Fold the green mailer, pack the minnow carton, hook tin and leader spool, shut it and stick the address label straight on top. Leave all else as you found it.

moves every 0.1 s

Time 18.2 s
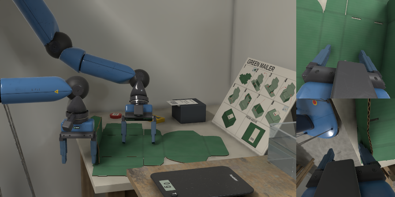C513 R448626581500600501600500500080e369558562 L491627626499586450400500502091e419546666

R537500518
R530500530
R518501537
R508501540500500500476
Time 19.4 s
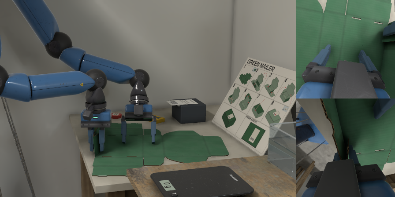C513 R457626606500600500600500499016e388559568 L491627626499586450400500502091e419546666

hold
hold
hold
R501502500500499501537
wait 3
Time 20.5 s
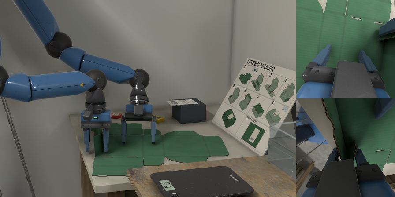C513 R457626606500600500600500500051e388559568 L491627626499586450400500502091e419546666

R503500497
R506500485
R509500471
R509498459
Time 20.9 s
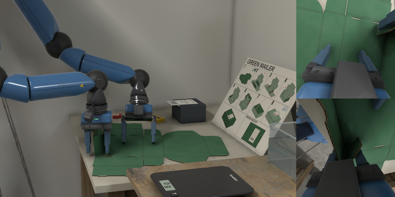C513 R458626602500600500600500500051e387559567 L491627626499586449400500502091e419546666

R508497453500503500460
R515498462500515500460
R526498476500528500460
R532498485500533501500
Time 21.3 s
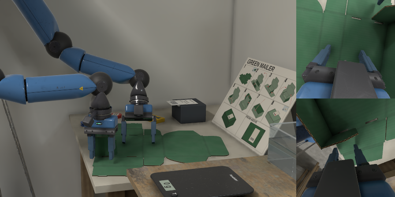C513 R465624584500600501598500478049e388559566 L491627626499586450400500502091e419546666

R532499488499534501460
R533501490499534500466
R534503492500534500500
R534503493500534500500
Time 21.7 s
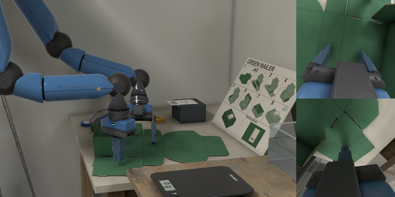C513 R478624579500600500574500432000e400557568 L491627626499586450400500502091e419546666

R534503494500534500500
R535503494500534500500
R535503494499535500500
R534503493499535500500
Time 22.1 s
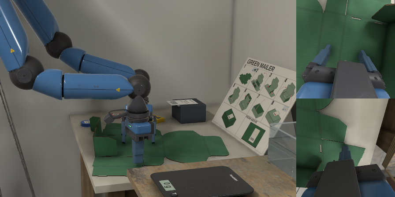C513 R493625576500600500530500404000e415553568 L491627626499586450400500502091e419546666

R531503494500532500500
R520502496500519500500
R508501499
R502501500500501500500
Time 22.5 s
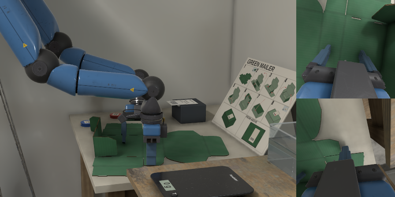C513 R501626574500600500500500400000e424549568 L491627626499586450400500502091e419546666

hold
hold
hold
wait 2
R502503499
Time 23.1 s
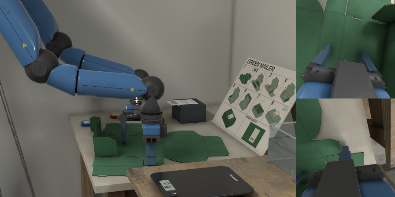C513 R501626574500600500499500400000e424549568 L491627626499586450400500502091e419546666

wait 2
R502501500
hold
R501505501
R500511503
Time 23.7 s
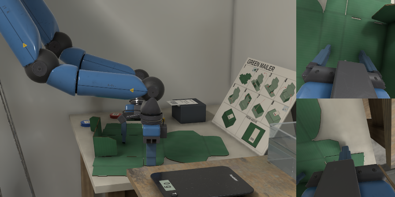C513 R501627574500600500499500400000e424549568 L491627626499586450400500502091e419546666

R501511506500500499500
R501506509
R501501508
R502499505
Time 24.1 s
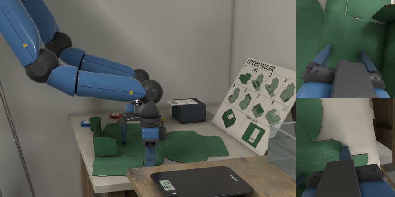C513 R501629577501600499499499400000e424549569 L491627626499586450400500502091e419546666

R502493505
R502487506
R501483510
R501481513
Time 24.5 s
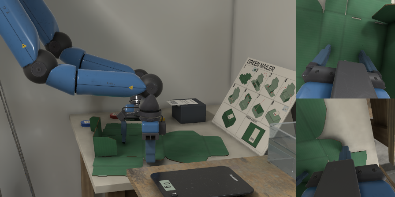C513 R501623578501600499499499400000e423550570 L491627626499587450400500502091e419546666

R501480519
R501480525502499501500
R501485531
R501492535
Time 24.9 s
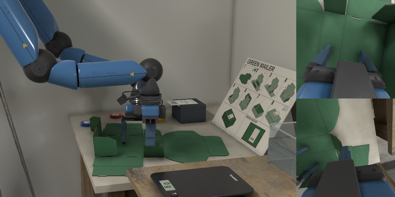C513 R501613586500600499500499400000e423550572 L491627626499587450400500502091e419546666

R502500537
R502505537
R501514533
R502522527
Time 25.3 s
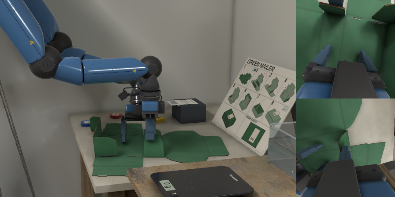C513 R501616602500600500500500400000e425548579 L491627626499586449400500502091e419546666

R502525520
R502526514
R501520508
R501510503
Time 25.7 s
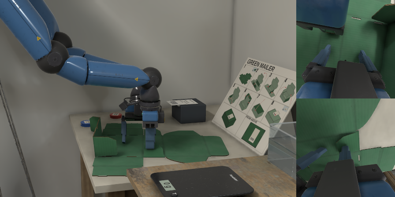C513 R501625609500600500500500400000e429545582 L491627626499586449400500502091e419546666

R500495498
R498480492
R490476491 L496501503501499500488
R478484495 L493480510
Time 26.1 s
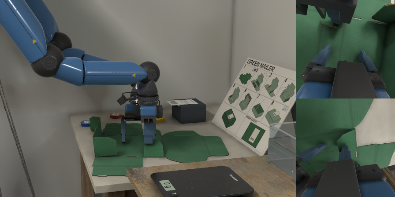C513 R498619607500600500500500400000e424548580 L490627627499587450400500502094e417547666

R471494501500500500540 L487465515503498499500
R471501506500500500540 L476465517507498496500
R476504508500500500540 L465472518510498494500
R486503506500500500540 L458473519512498493500
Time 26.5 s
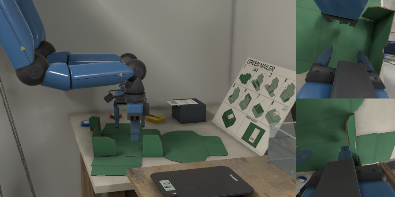C513 R487618609501600500500500400009e413553578 L481613634505591458400505500079e399555669

R495503502500500500540 L454475520514498493500
R500511500500500501540 L450483518515498493500
R501519500500500501529 L448493516515498493500
R501521500 L445502515515498493500
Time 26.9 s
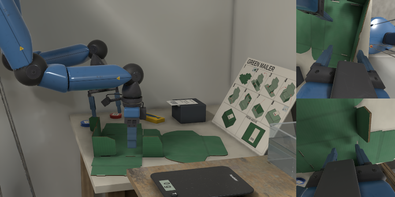C513 R486623609500600500500500400066e413553578 L460606642517596479401517499079e373559672

R500519500 L445509514515498493500
R499516500 L449515515513498495500
R499513500 L458521515510498498500
R500511500 L474532517506499504500
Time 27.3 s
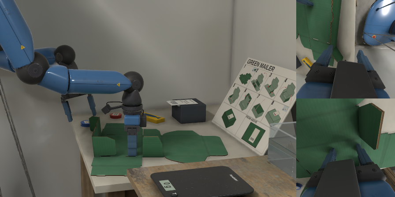C513 R486628609500600500500500400067e415552579 L441610648525597496403525500079e351556682

L490541521502500509500
L499535532500500513500
R499511500 L503523542500500515500
L517511541500500513500
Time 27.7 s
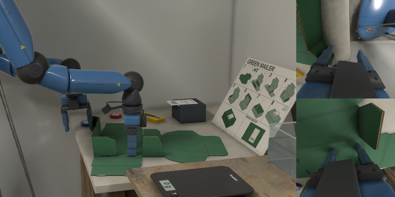C513 R486628609500600500500500400067e415552579 L435626662508600500400508501079e353557676

L531503533500500509500
L540499516
L542499499
L538500483
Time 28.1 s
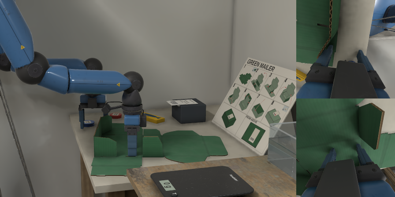C513 R486628609500600500500500400067e415552579 L450627669500600500400500501079e371559672

L531500471
L519500463
L509500461500500500477
L501500461
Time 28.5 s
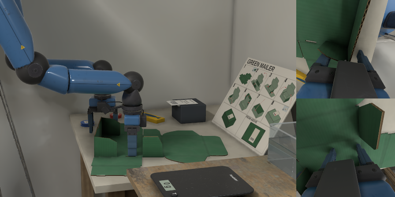C513 R486628609500600500500500400067e415552579 L458626655500600501400500501079e381559671

L498499465499500500460
L498500480499500501460
L500501494500500501460
L502501500500500500460
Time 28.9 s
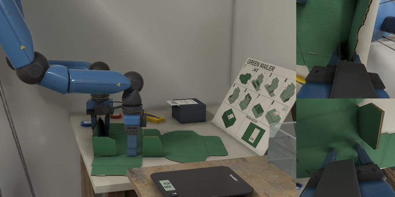C513 R486628609500600500500500400067e415552579 L457626645500600500400500501036e382559669

L502501501499500500472
hold
L502501501500500501536
hold
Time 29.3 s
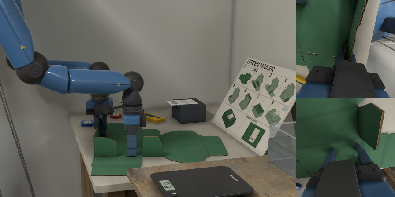C513 R486628609500600500500500400067e415552579 L457626645500600500400500500014e382559669

hold
hold
hold
hold
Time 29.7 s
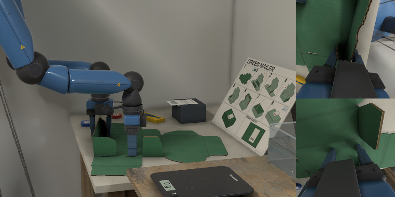C513 R486628609500600500500500400067e415552579 L457626645500600500400500500051e382559669

L502501503
L506501515
L509500529
L508498542
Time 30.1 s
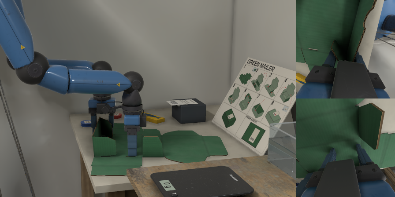C513 R486628609500600500500500400067e415552579 L459626651500600500400500500050e382559670

L507497547500498500460
L515497537500486500460
L525498524500472500460
L531498516501466500500
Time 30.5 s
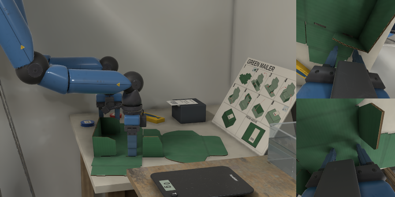C513 R486628609500600500500500400067e415552579 L465624667500600499402500479041e386558672

L532499513501466501460
L533501511500466500500
L534503509500466500500
L535503507500466500500
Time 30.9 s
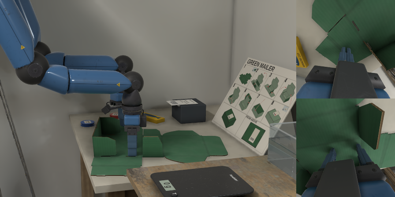C513 R486628609500600500500500400067e415552579 L477624671500600500422500438004e400555672

L535502507500466500500
L534503507500466500500
L534503507500466500500
L534503507500466500500
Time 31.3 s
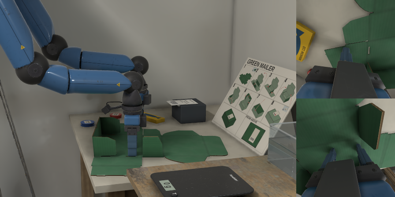C513 R486628609500600500500500400067e415552579 L493625674500600500469500405000e416548673

L532503507500468500500
L520502505500480500500
L508501502500493500500
hold
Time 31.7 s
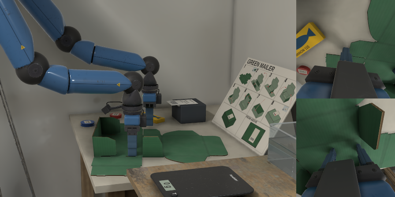C513 R486628609500600500500500400067e415552579 L501626676500600500500500400000e426542674

hold
hold
hold
L503503500
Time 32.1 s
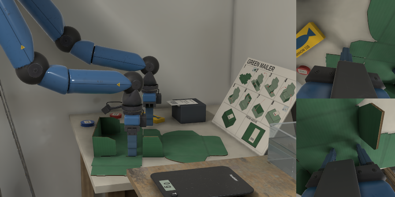C513 R486628609500600500500500400067e415552579 L501626676500600500499500400000e426542674

hold
L503502500
hold
hold
L501509500
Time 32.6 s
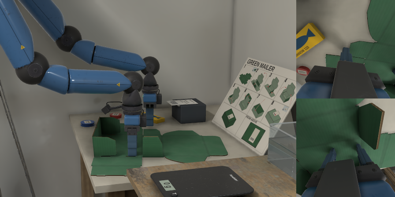C513 R486628609500600500500500400067e415552579 L502626676500600500499500400000e427541674

L499514500
L499511496
L502504492
L502501492
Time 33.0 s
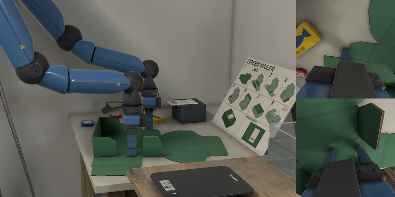C513 R486628609500600500500500400067e415552579 L501629675500600500499500400000e427541674

L502497494
L501491493
L501486491
L501482487
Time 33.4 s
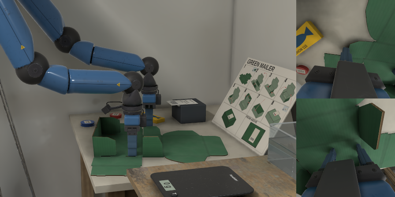C513 R486628609500600500500500400067e415552579 L501625675500600501500501400000e425542673

L501480483
L502480477
L502483472
L502489465
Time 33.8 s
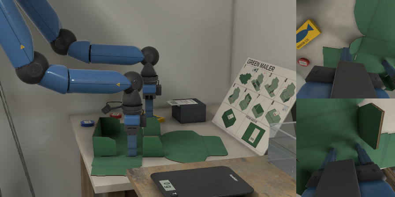C513 R486628609501600500500500400067e415552579 L501614667500600501500501400000e423544670

L502496462
L503502464
L502509465
L502518470
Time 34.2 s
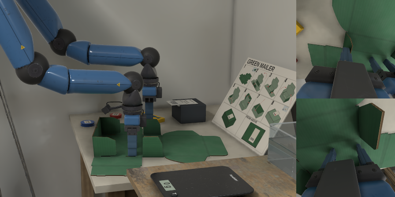C513 R486628609500600500500500400067e415552579 L501614653500600500499500400000e423543664

L502524476
L502526483
L502524489
L502515495
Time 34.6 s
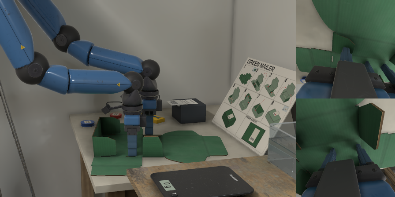C513 R486628609500600500500500400067e415552579 L500625643500600500499500400000e428539660

L502504499500500501500
L503488504500500503500
L504473509500500505500
L506465515500500504500
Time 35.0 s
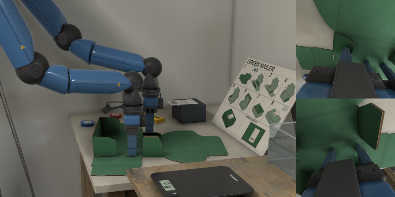C513 R486628609500600500500500400067e415552579 L501622644497600500499500400000e429539660

L506464519500500502540
L505473524500500501540
L504484527500500501540
L503493518500500501540
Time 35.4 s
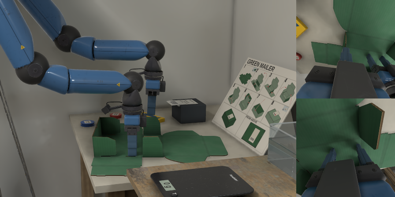C513 R486628609500600500500500400067e415552579 L502608653495600500499500400000e427540665

L503499506500500500540
L502502501500500500539
hold
hold
